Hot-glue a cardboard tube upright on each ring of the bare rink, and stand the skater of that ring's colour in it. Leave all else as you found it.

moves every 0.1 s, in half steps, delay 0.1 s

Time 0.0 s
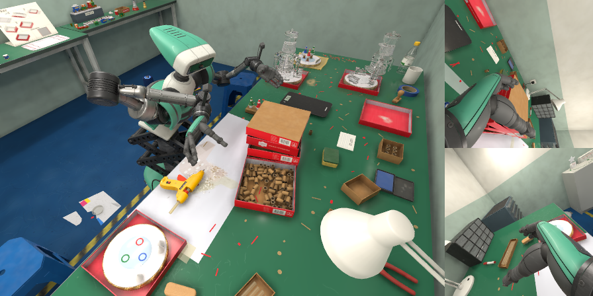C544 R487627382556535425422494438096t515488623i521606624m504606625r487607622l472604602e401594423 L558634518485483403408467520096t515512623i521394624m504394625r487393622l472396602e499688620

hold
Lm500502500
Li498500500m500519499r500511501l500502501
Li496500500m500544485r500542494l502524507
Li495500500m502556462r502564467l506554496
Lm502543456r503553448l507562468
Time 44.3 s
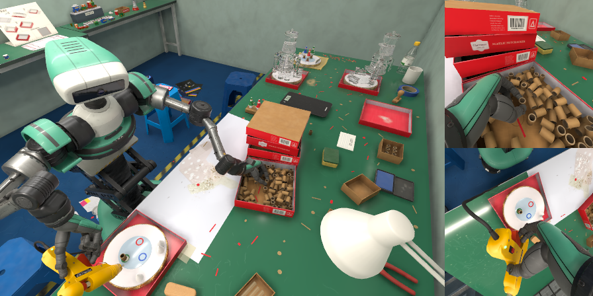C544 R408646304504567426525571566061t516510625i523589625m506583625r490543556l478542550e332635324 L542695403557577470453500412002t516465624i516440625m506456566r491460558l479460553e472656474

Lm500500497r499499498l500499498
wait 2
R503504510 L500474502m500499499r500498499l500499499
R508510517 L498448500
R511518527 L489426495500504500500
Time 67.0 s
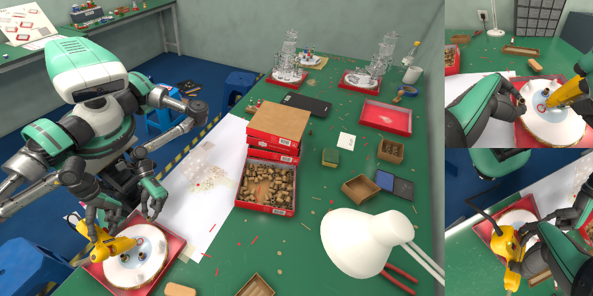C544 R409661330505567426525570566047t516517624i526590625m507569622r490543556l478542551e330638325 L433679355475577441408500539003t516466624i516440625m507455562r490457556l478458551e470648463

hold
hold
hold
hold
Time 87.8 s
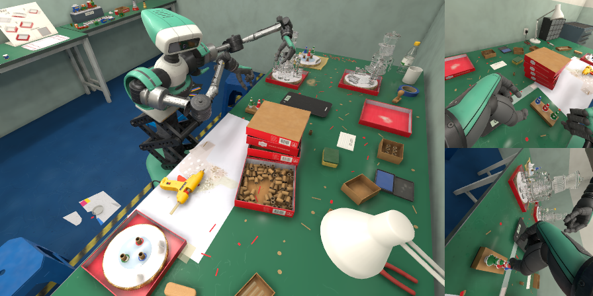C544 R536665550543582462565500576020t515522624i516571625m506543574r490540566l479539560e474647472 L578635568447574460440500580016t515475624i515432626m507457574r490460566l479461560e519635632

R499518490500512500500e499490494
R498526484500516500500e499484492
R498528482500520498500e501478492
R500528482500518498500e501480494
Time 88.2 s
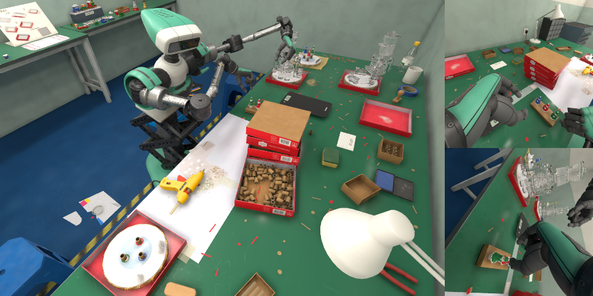C544 R535670547539582458573500568020t515522624i516571625m506543574r490540566l479539560e473644471 L578635568447574460440500580016t515475624i515432626m507457574r490460566l479461560e519635632

R500522486500514500500e502486496
R499510492500508500500e500490500
hold
hold
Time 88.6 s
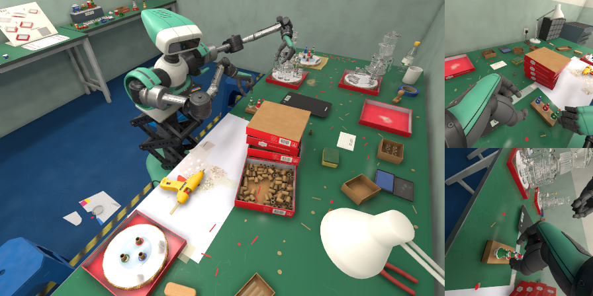C544 R535673545537582456578499563020t515522624i516571625m506543574r490540566l479539560e473642470 L579635568447574460440500580016t515475624i515432626m507457574r490460566l479461560e519635632

R500502500
R502504498
R507514491e499492494
R512526484500500502500e499484488
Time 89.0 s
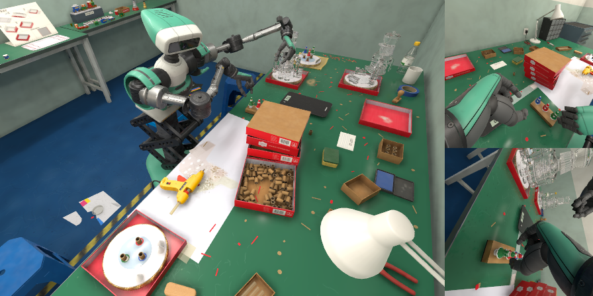C544 R536674544536582455578500563020t515522624i516571625m506543574r490540566l479539560e473642469 L579636568446574460440500580016t515475624i515432626m507457574r490460566l479461560e519635632

R516534482e496492486
R518534480
R516530480500500500500
R514526482
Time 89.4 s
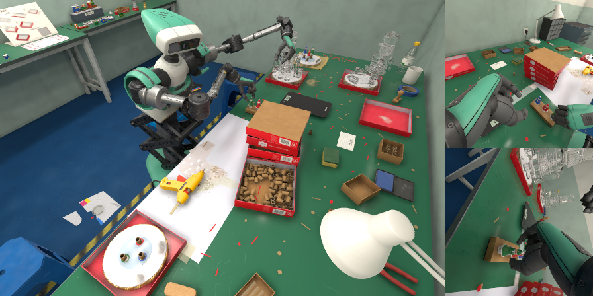C544 R539681540536582455578500563020t515522624i516571625m506543574r490540566l479539560e472642467 L579635568447574460440500580016t515475624i515432626m507457574r490460566l479461560e519635632

R507516491
hold
R500500500
hold
hold
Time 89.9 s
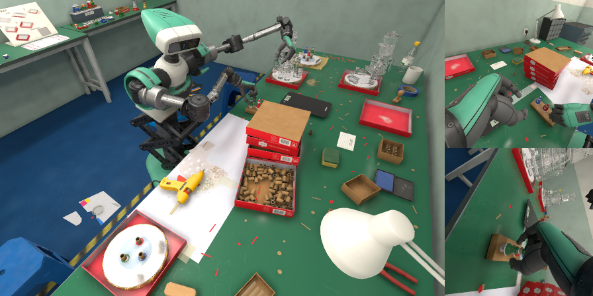C544 R540683538536582455578500563020t515522624i516571625m506543574r490540566l479539560e472643466 L578635568447574460440500580016t515475624i515432626m507457574r490460566l479461560e519635632

hold
Rt500505500i500496500
hold
hold
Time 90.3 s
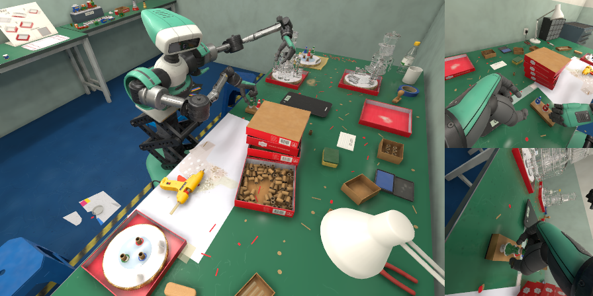C544 R541683538536582455578500563015t515526624i516569625m506543574r490540566l479539560e472643466 L578635568447574460440500580016t515475624i515432626m507457574r490460566l479461560e519635632

Rt500504500i500496500
Rt500504500i500496500
Ri500496500
Rt500504500i500495500
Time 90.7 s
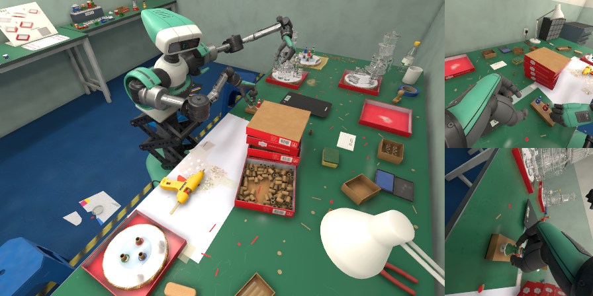C544 R541683538536582455578500563009t515530624i516565625m506543574r490540566l479539560e472643466 L578635568447574460440500580016t515475624i515432626m507457574r490460566l479461560e519635632

Rt500504500i500496500
Rt500499500i500499500
Rt500504499i500496499m500500499r500500499l500500499
Rt501508497i501491497m500500497r500500497l500500497
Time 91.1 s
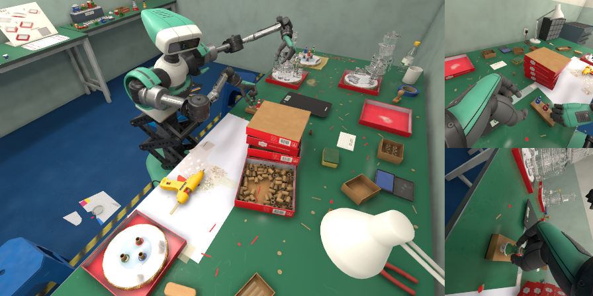C544 R541683538536582455578500563008t515530624i516563626m506543574r490540566l479539560e472643466 L578635568447574460440500580016t515475624i515432626m507457574r490460566l479461560e519635632

Rt501511497i501490497l501500497
Rt501511497i502489497m500500497r500500497
Rm500500497r500500497l501501498
Rm500500497l501500498
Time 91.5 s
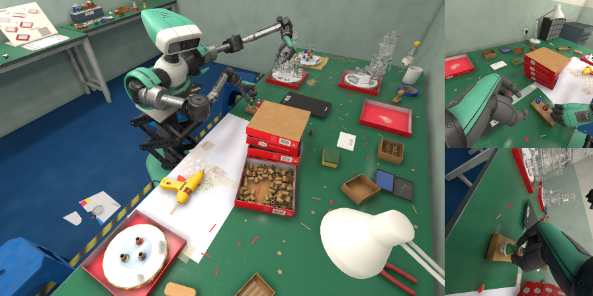C544 R541683538536582455578500563005t515532624i516561625m506544570r490540563l479540556e472643466 L579635568447574460440500580016t515475624i515432626m507457574r490460566l479461560e519635632

Rt500511497m500500497r500500497l500500498
Ri501489496m500500497r500500497l500500498
Rm500500497l500500498
Rt501512497i501488496m500500497r500501497l500501498
Rm500500497l500501498
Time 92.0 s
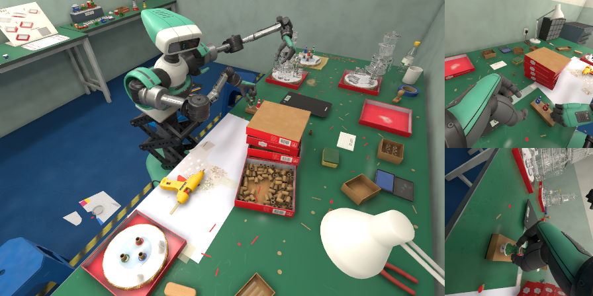C544 R541683538536582455578500563005t515532624i516561625m506544566r490540559l479540553e472643466 L579635568447574460440500580016t515475624i515432626m507457574r490460566l479461560e519635632

Rr500501498
Rt501513496i502488496m500501498r500501498l500501499
Rl500501499
Ri502487496r500501499
Rr499502499
R500484500
R500460500
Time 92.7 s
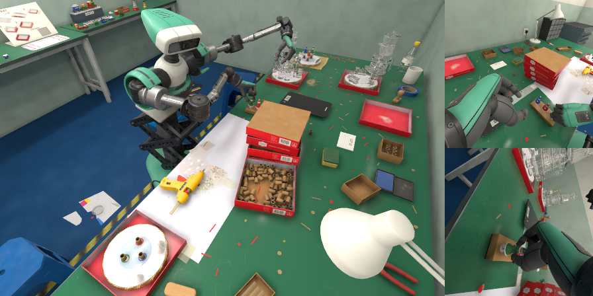C544 R540683538536582455578500563006t515533624i515561625m506545563r490543556l478542551e472643466 L579635568447574460440500580016t515475624i515432626m507457574r490460566l479461560e519635632

R493438491e499458490
R481428472500502500500e491448473
R466436446500504500500
R450462419500506500500
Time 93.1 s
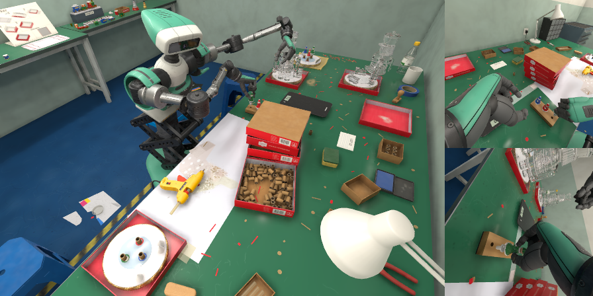C544 R538670535536582455578500562005t515533624i515562625m506545563r490543556l478542551e470634460 L579635568446574460440500580016t515475624i515432626m507457574r490460566l479461560e519635632

R443486404498508500500
R440496396498508500500e440500412
R440498396498508502500e430500414
R442496396500508502500e422502416
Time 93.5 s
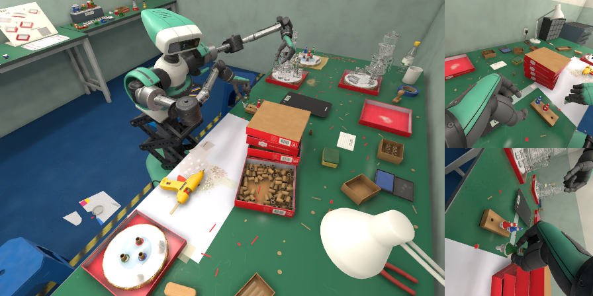C544 R526667515534582453581500559005t515533624i515561625m506545563r490543556l478542551e458634442 L579635568446574460440500580016t515475624i515432626m507457574r490460566l479461560e519635632

R445498394500508502500e412504422
R451498391498510502500
R455496388498510502500
R459496388498508500500
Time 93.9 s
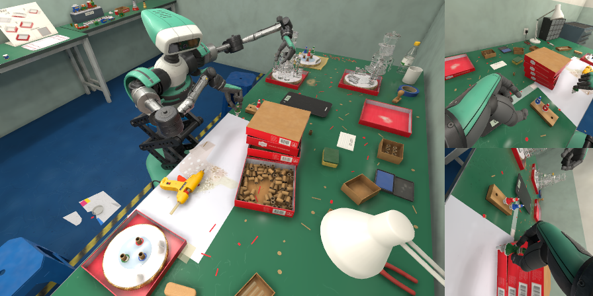C544 R515666494531582452584500554005t515533624i515561625m506545563r490543556l478542551e438636427 L579635568447574460440500580016t515475624i515432626m507457574r490460566l479461560e519635632

R465498387500508500500
R471498387500508500500e383500463
R475496392500508502500e395494476
R479494402498506502500
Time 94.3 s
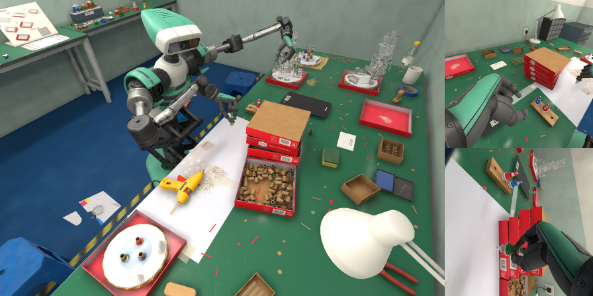C544 R508666470528582450587500549005t515533624i515561625m506545563r490543556l478542551e415636420 L578635568446574460440500580016t515475624i515432626m507457574r490460566l479461560e519635632

R479496404498506500500
R476498398498506500500
R470496393500508500500
R464494393500508500500
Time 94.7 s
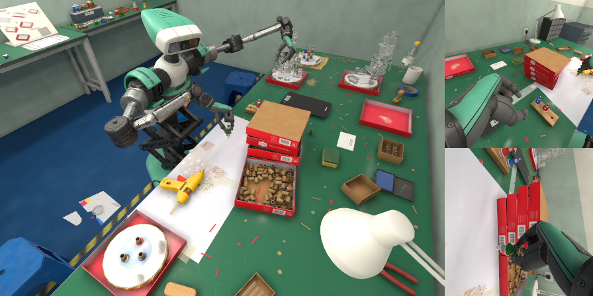C544 R503665449526582449589501545005t515533624i515561625m506545563r490543556l478542551e396636419 L579635568446574460440500580016t515475624i515432626m507457574r490460566l479461560e519635632

R458496396500508500500
R452496397500508500500
R446496402500508500500
R443496404498508500500
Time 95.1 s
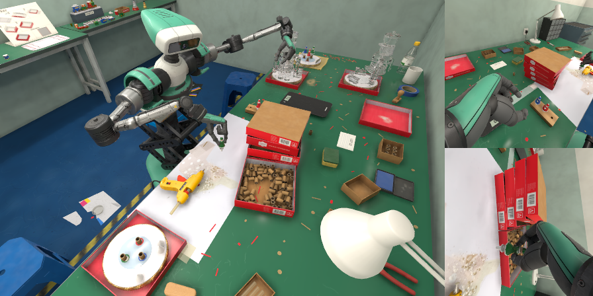C544 R493664428523582448592500540005t515533624i515561625m506545563r490543556l478542551e378635423 L579635568446574460440500580016t515475624i515432626m507457574r490460566l479461560e519635632

R439494408498506500500
R436494413500506500500
R432496415500508502500
R430496417500508502500e445498532
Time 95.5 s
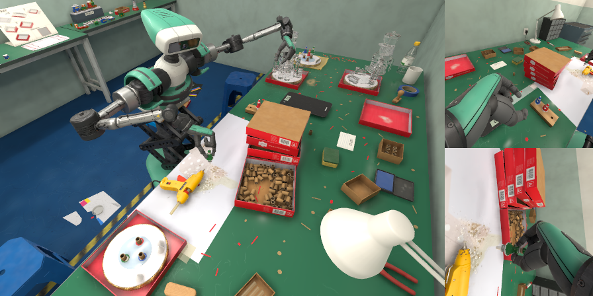C544 R480663409521582447593500536005t515533624i515561625m506545563r490543556l478542551e365633430 L578635568446574460440500580016t515475624i515432626m507457574r490460566l479461560e519635632

R430496417500508500500e455502531
R428494418500506500500e457502531
R428496418500506502500e467500526
R428494418500508500500e472500523
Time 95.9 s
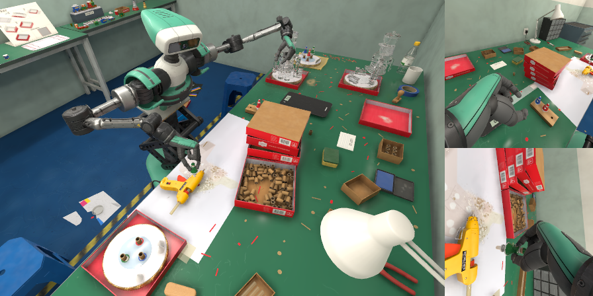C544 R465663392518582446595500532005t515533624i515561625m506545563r490543556l478542551e356633436 L578635568447574460440500580016t515475624i515432626m507457574r490460566l479461560e519635632

R430496419500508500500e480500518
R430496417498506500500e485502514
R428496418498506502500e493504507
R428494418500508500500
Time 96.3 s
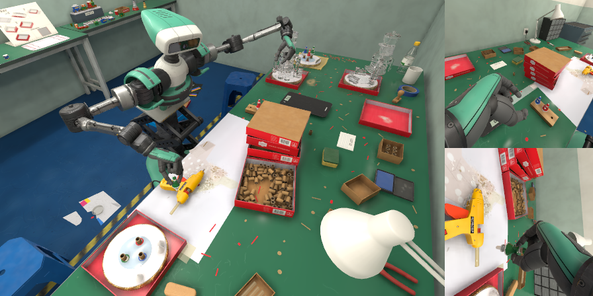C544 R450662375515582445596500527005t515533624i515561625m506545563r490543556l478542551e353634439 L579635568446574460440500580016t515475624i515432626m507457574r490460566l479461560e519635632

R428494420500508500500
R428496418500508500500
R428496418498508502500
R430496417498508500500
